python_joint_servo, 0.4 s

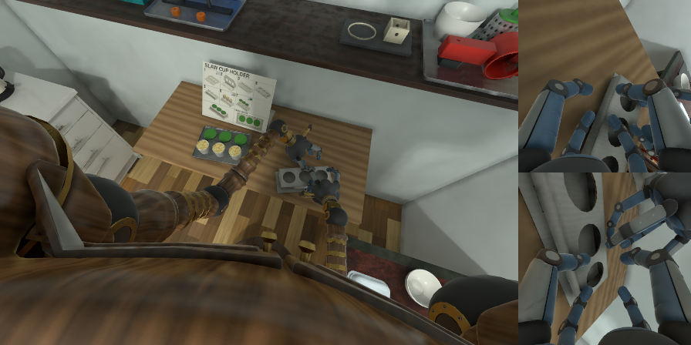R joints -2 -27 -1 113 13 -29 29, 552 -176 932, 82 16 -54, 51 -62 59, 81, tips 0 -49 178, 52 0 179, 0 52 178, -49 1 179. L joints -2 18 -21 75 45 -74 114, 647 -121 918, 3 -67 -74, 11 -74 67, 63, tips 0 42 179, 42 0 179, 0 -41 179, -38 -15 177. Torso joints 599. Camera 92 14 1821, 42 11 -90, 24 -97 0
right.servo_j([-0.037, -0.478, -0.024, 1.970, 0.225, -0.510, 0.506])
right.gripper.move(0.081)
right.move_thumb(0.000, -0.049, 0.178)
right.move_index(0.052, 0.000, 0.179)
right.move_middle(0.000, 0.052, 0.178)
right.move_ring(-0.049, 0.001, 0.179)
left.servo_j([-0.041, 0.306, -0.359, 1.304, 0.786, -1.299, 1.990])
left.gripper.move(0.063)
left.move_thumb(0.000, 0.042, 0.179)
left.move_index(0.042, 0.000, 0.179)
left.move_middle(0.000, -0.041, 0.179)
left.move_ring(-0.038, -0.015, 0.177)
torso.move(0.599)

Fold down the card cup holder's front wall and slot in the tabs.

right.servo_j([-0.025, -0.484, -0.035, 1.989, 0.209, -0.521, 0.514])
right.gripper.move(0.094)
right.move_thumb(0.000, -0.061, 0.181)
right.move_index(0.051, 0.000, 0.179)
right.move_middle(0.000, 0.051, 0.178)
right.move_ring(-0.059, -0.006, 0.180)
left.servo_j([-0.011, 0.321, -0.341, 1.381, 0.782, -1.392, 2.013])
left.gripper.move(0.064)
left.move_ring(-0.042, -0.002, 0.179)
